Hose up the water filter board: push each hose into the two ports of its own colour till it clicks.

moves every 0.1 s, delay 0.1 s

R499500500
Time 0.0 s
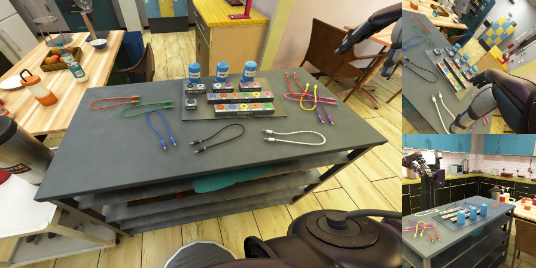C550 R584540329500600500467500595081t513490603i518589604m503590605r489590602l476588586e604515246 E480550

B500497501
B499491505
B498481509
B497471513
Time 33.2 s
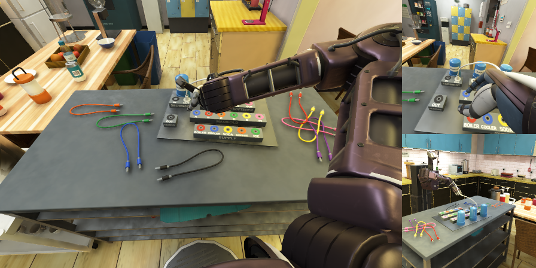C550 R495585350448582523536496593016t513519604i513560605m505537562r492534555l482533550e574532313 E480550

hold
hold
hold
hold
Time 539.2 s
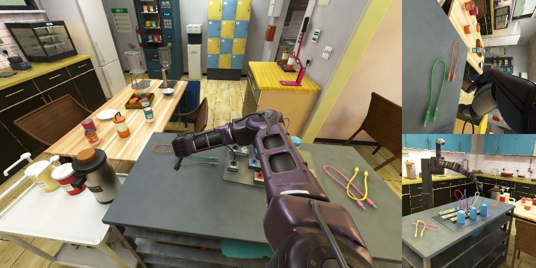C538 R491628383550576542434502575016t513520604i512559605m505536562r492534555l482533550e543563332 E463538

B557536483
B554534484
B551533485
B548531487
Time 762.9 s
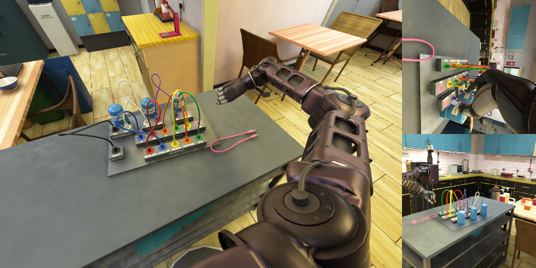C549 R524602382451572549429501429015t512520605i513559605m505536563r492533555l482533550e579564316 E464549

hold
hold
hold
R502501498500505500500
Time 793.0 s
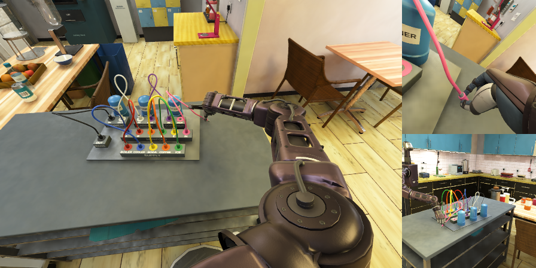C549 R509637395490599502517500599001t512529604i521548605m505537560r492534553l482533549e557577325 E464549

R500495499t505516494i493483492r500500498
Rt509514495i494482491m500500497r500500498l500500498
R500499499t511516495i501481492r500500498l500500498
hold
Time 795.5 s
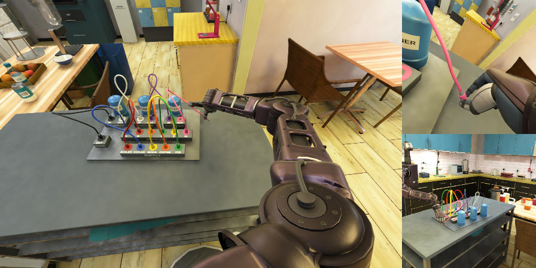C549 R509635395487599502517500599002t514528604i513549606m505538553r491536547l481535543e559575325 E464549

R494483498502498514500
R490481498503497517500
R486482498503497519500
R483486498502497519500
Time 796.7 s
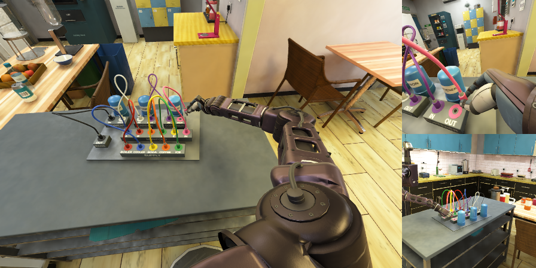C549 R486625395422563503505501600003t514528604i513548605m505538553r491536547l481535543e563580322 E464549

R482505498501497514500
R489503499500498510500
R495500499500500505500t500514495i502486495
Rt501516494i503485494e499498501
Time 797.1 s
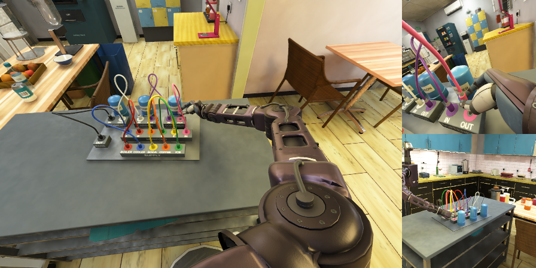C549 R479627394412547501501500600003t514528604i513548605m505538553r491536547l481535543e557579325 E464549

hold
hold
hold
hold
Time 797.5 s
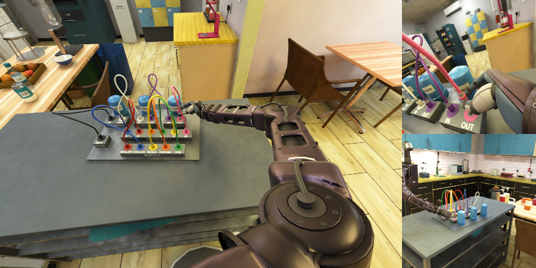C549 R479627394412547501502500600002t512529604i515549606m505538553r491536547l481535543e557578325 E464549

hold
hold
R499500497
hold
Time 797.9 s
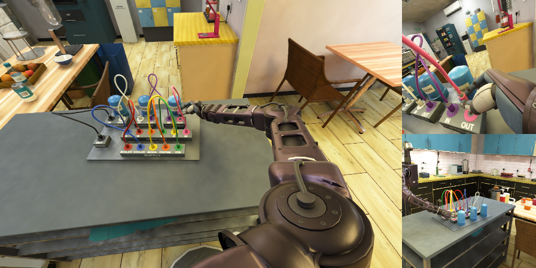C549 R479627394412547501502500600002t512529604i515549606m505538553r491536547l481535543e557578325 E464549

Rt504515495
R499498498
hold
R500500498
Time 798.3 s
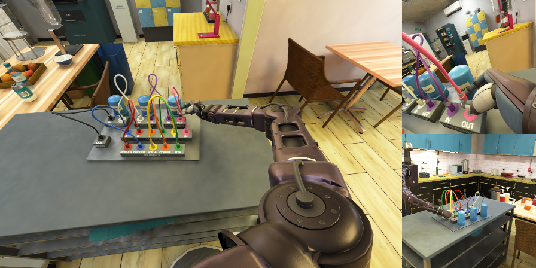C549 R479627394412547501502500600002t512529604i515549606m505538553r491536547l481535543e557579325 E464549

R500501497498500498500
R500502496495499497500
R500503495494499496500
R500504496494500496500
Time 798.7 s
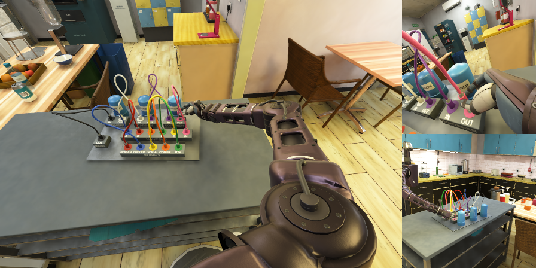C549 R479628394413549498501505600002t513529604i515549606m505538553r491536547l481535543e556576326 E464549

R500504497494500496500t504517494i501483493
R501501499496500497500
R500501499t505517494i502484493
R499502498
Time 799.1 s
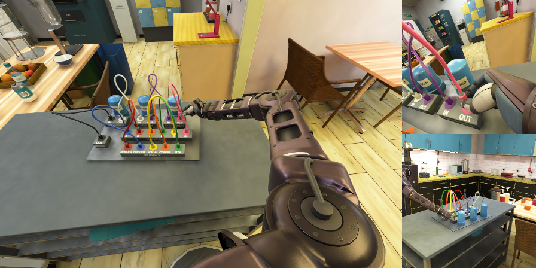C549 R480630393415553495501512599002t514529604i513548605m505538553r491536547l481535543e553570329 E464549

R499503498
R500502498500500498500t501513495i502488495
R499502498500499494500t500512496i502489496
R499501498500499491500t499512496
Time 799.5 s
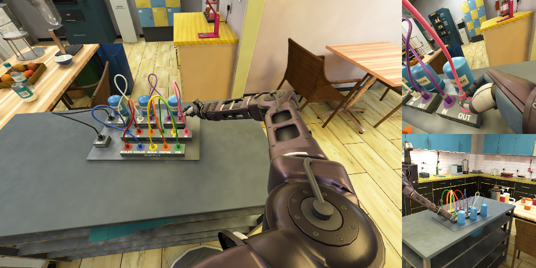C549 R479631393416555495501512599002t517529604i514548605m505538553r491536547l481535543e553570329 E464549

R498501498500499490500t498514495i502487495
R499501498500499493500t498516494i502484493
R499502498500499496500t498519493i502481492
R499502498t499521491i504479490
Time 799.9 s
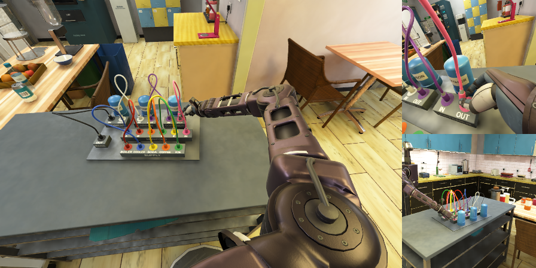C549 R479631393423563493501512599001t517529604i514548605m505538553r491536547l481535543e551567330 E464549

Rt499523489i504477488
Rt500522489i503478487
Rt501520490
Rt498498502i500502502m500499510r500498509l501497507
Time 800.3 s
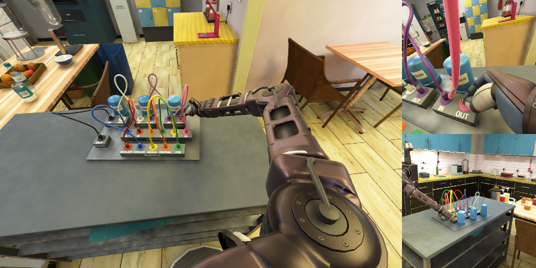C549 R479632393424564493501512599000t515536602i514542603m505538553r491536547l481535543e551567330 E464549

Rt498499502
Rt498500502i500500502
Rt499503501i500497500
R503499498500501500500t499488500i498508500
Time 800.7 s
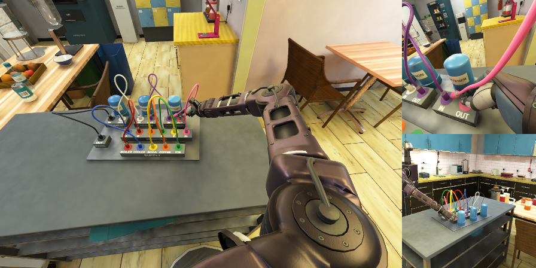C549 R479632393423564493501512599000t513534605i514545606m505537562r491534555l482532550e551567330 E464549

R510498499501502499500t499486500i498517500
R519497499502503497500t500487499i499514499
R526496499502504496500
R530495499503504496500
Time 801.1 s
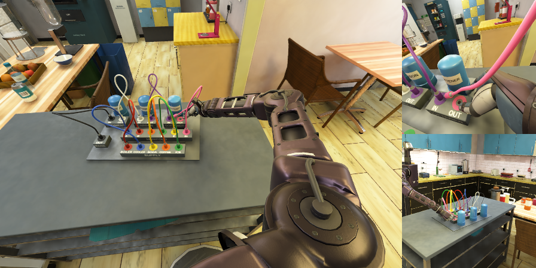C549 R485631393425566497505511599013t512521605i513558605m505537563r491534555l482532550e556569328 E464549

R531495498503504495500i500501500
R531496496502504495500
R530495495502504495500
R530494493502504495500
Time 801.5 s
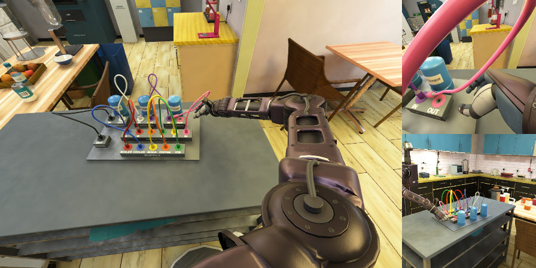C549 R499630393430571503512507599015t513520604i513559605m505537563r491534555l482532550e566570323 E464549

R529493491502504496500
R529491490502505496500
R527490490502505495500
R525490490502504495500
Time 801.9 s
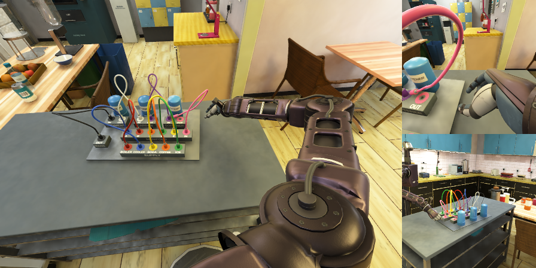C549 R513626389436576511520502598016t513520604i513559605m505537563r491534555l482532550e578566316 E464549

R521492491501503496500
R514494493
R506497496500501499500
R500499498
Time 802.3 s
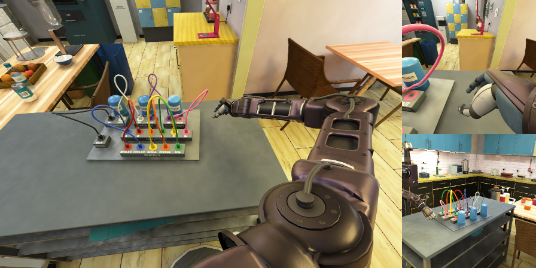C549 R519624387439578514523500597016t513520604i513559605m505537563r491534555l482532550e583563313 E464549

hold
hold
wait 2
R499500500
hold
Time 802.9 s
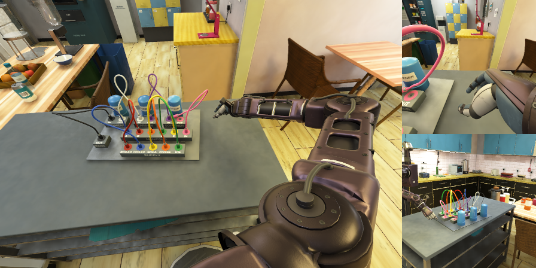C549 R519624387440579514523500597016t513520604i513559605m505537563r491534555l482532550e583563313 E464549

hold
hold
R499498502500500504500
R498496504500499509500
R497495505500499513500
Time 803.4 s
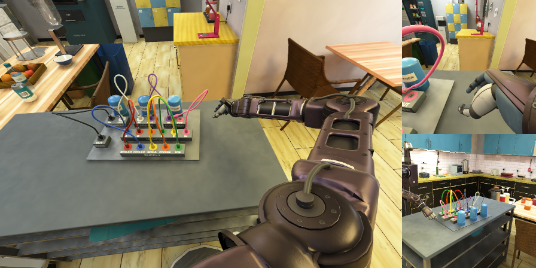C549 R519624388438577514523501597016t513520604i513559605m505537563r491534555l482532550e583563313 E464549

R497495506500499516500
R495495507500499517500
R494495508500500517500
R494495507500500517500
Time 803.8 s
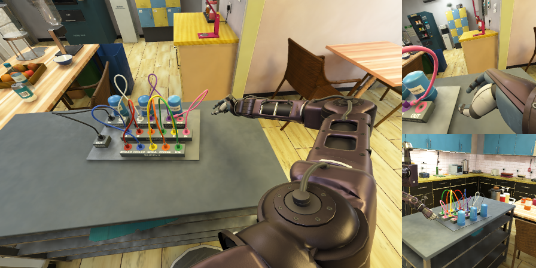C549 R517621390423562513521505598016t513520604i513559605m505537563r491534555l482532550e582565313 E464549

R494495507500499517500
R494496507500499518500
R493496507500499518500
R493497506499500517500
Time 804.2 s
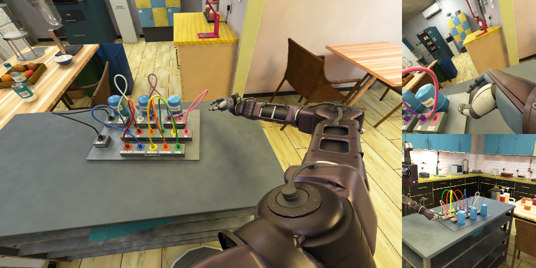C549 R515619394409541512517510598016t513520604i513559605m505537563r491534555l482532550e580571313 E464549

R491496506499500517500
R488497506500500516500
R486497506500500513500
R484498505500500508500
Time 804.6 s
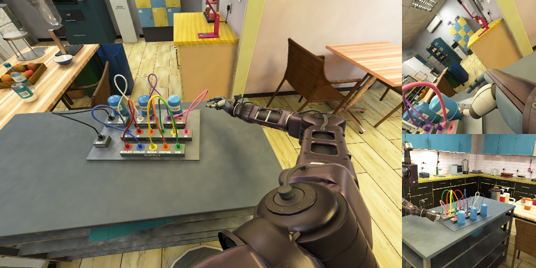C549 R511617397402517511514515598016t513520604i513559605m505537563r491534555l482532550e576578315 E464549

R483498504
R489499502
R495499500
hold
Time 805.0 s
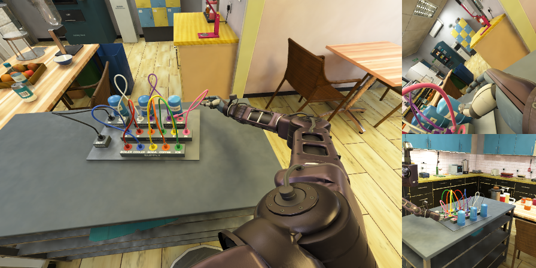C549 R505616399401510511512516598016t513520604i513559605m505537563r491534555l482532550e571581317 E464549

hold
R502500494499499500500
R504500490e508501495
R503500485499498500500
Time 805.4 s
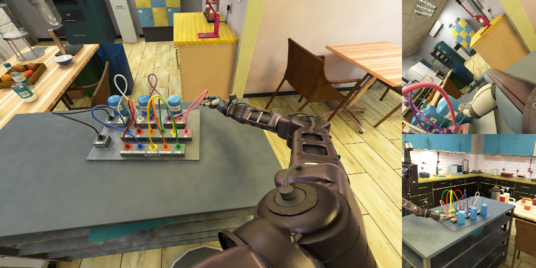C549 R505616398401510510512517598016t513520604i513559605m505537563r491534555l482532550e571581316 E464549

R499500482499498501500
R492499485498498501500
R485499490498498501500
R483500495499498501500
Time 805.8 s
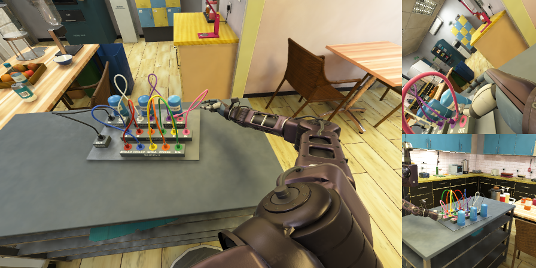C549 R505616393401509508509519598016t513520604i513559605m505537563r491534555l482532550e575581314 E464549

R486500497
R493500499500499500500
hold
hold
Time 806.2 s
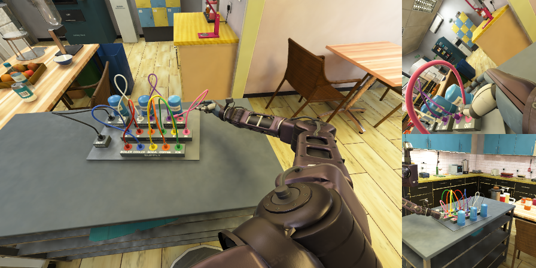C549 R499616391401508506507520598016t513520604i513559605m505537563r491534555l482532550e574582314 E464549

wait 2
R498499499t500504500i500496500
hold
Rt500504500i500496500
Rt500504500i500496500
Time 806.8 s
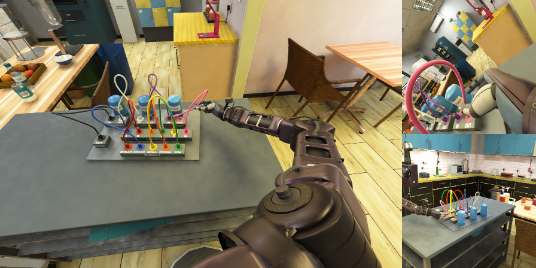C549 R499616391400508505507520598012t513522604i513556605m505537563r491534555l482532550e573582315 E464549

Ri500496500
Rt500503500i500496500
Rt500503500i500496500
Rt499503500i500496500
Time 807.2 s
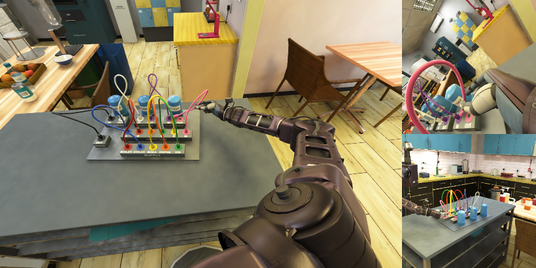C549 R499616391400508505507520598006t513526604i513552605m505537563r491534555l482532550e573582315 E464549

Rt500503500i501495500
Rt500503500i501495500
Rt500504500i500495500
Ri500495500
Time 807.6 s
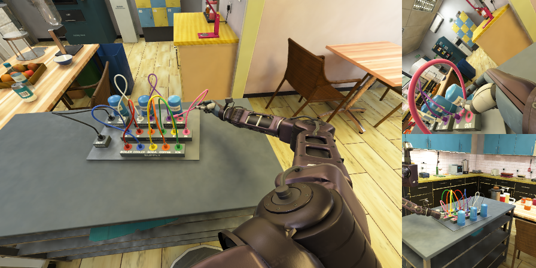C549 R499616391400508505507520598000t513529604i514547606m505537563r491534555l482532550e573582315 E464549

Rt500499500i501494499
Ri501494498
Rt500502499
Rt500510498i501493498m500500499r500500499
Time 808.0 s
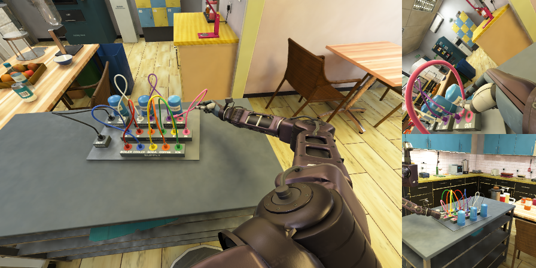C549 R499616391400508505507520598001t513527605i514544606m505537563r491534555l482532550e573582315 E464549

Rt501516495i502488495m500500497r500500498l500501498
Rt501519494i503484493l501500498
R499499498500500499500m500500497r500500497
R496495499500500496500m500500497l501500498
